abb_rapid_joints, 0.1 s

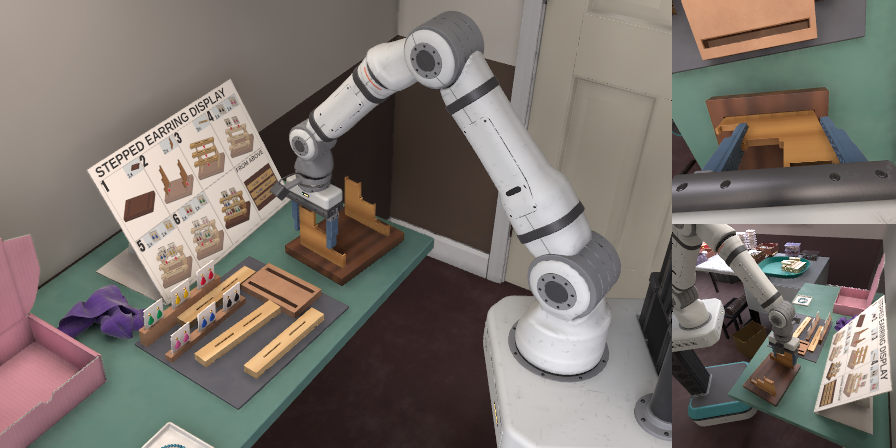R joints 37 37 103 0 40 -87, 489 -324 70, 0 0 -100, 77 -64 0, 79. Torso joints 482. Base. Camera 387 1021 1111, 3 -80 -60, -100 -4 -1
MoveAbsJ [37.1,36.6,103.0,0.0,40.2,-87.4], vmax, fine, tool0;
g_MoveTo 78.6;
Set_torso [482.1];
Set_base [0.0,0.0,0.0];

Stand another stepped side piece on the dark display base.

MoveAbsJ [37.0,38.0,103.8,-0.1,37.3,-87.3], vmax, fine, tool0;
g_MoveTo 68.7;
Set_base [-0.2,0.0,0.0];
